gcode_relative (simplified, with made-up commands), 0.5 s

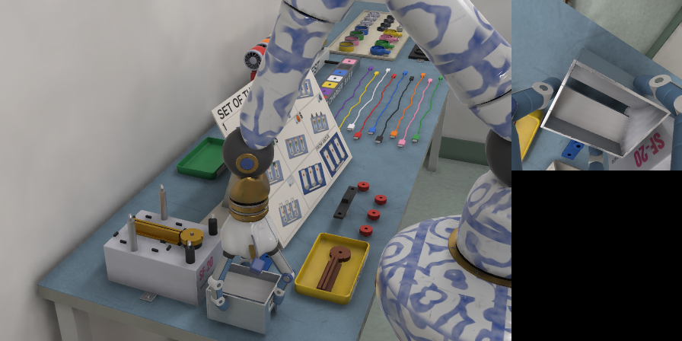R 427 83 59, 0 0 -100, 100 1 0, 85, tips 0 -48 146, 45 25 147, -45 25 147. Base. Camera 122 797 714, 33 -81 -49, -92 -38 0

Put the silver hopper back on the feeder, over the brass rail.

G91 G1 X2.4 Y-0.4 Z96.0 A0.0 B-0.1 C-0.5 S69.8
M100 (thumb) 0.0 -1.1 0.7
M100 (index) -0.1 1.1 0.1
M100 (middle) 0.1 2.0 0.0
